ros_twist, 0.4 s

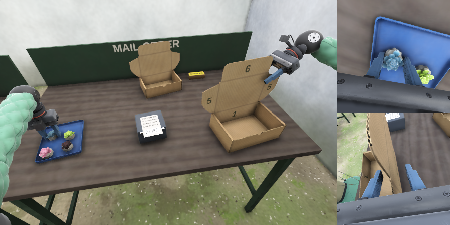R 848 -156 1032, -9 81 -58, 100 9 -3, 50. L 917 759 840, 0 0 -100, 9 -100 0, 40. Base. Camera 313 349 1416, 73 -14 -67, -21 -98 -3

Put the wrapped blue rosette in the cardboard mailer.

right_twist: {linear: {x: 0.001, y: 0.002, z: -0.002}, angular: {x: 0.00, y: 0.00, z: 0.00}}
right_gripper: {position: 0.009}
left_twist: {linear: {x: 0.000, y: -0.003, z: 0.087}, angular: {x: 0.00, y: 0.00, z: 0.00}}
left_gripper: {position: 0.039}
cmd_vel: {linear: {x: 0.000, y: 0.000}, angular: {z: 0.000}}
